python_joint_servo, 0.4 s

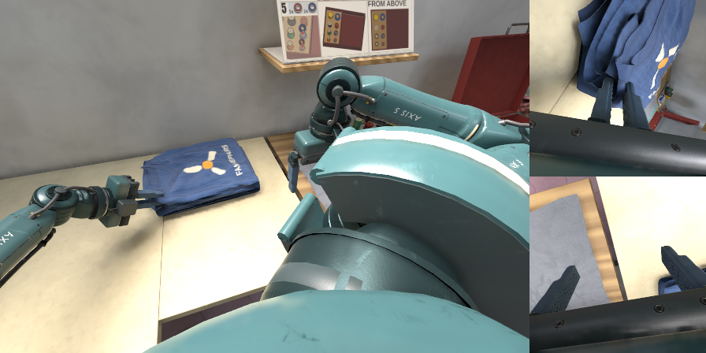R joints 103 125 -86 143 -83 105 -122, 172 -420 955, -1 -1 -100, 63 78 -1, 106. L joints 75 -12 -94 36 -49 46 22, 535 -230 848, -4 -79 -61, -3 -61 79, 14. Torso joints 343. Base. Head -56 42. Camera 76 -69 1278, 41 -62 -67, -83 -56 0
right.servo_j([1.800, 2.177, -1.498, 2.498, -1.442, 1.839, -2.133])
right.gripper.move(0.106)
left.servo_j([1.312, -0.207, -1.644, 0.636, -0.854, 0.801, 0.381])
left.gripper.move(0.014)
torso.move(0.343)
base.move(0.000, 0.000, 0.000)
head.move(-0.979, 0.734)

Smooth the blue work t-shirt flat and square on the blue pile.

left.servo_j([1.309, -0.202, -1.643, 0.640, -0.854, 0.800, 0.377])
left.gripper.move(0.006)
head.move(-0.977, 0.734)
